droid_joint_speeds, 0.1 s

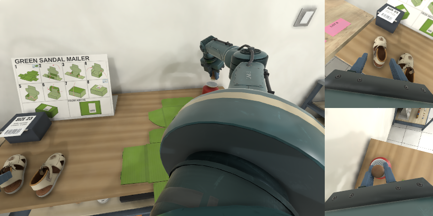R joints 17 91 -25 40 69 -73 68, 206 -876 133, -19 -46 -87, -92 39 -1, 27. L joints 90 24 -110 96 -143 40 -108, 582 -7 85, 66 -40 -64, -52 -85 -1, 64. Torso joints 355. Base. Head -60 38. Camera 72 -74 496, 40 -68 -61, -86 -50 0

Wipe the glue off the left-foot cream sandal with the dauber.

[-0.35, -0.02, -0.03, 0.02, 0.24, 0.24, 0.14, 1.00, -0.24, -0.34, 0.02, -0.55, -0.12, -0.08, 0.08, 0.42, 0.001, 0.000, 0.000, 0.00, 0.00, 0.00]
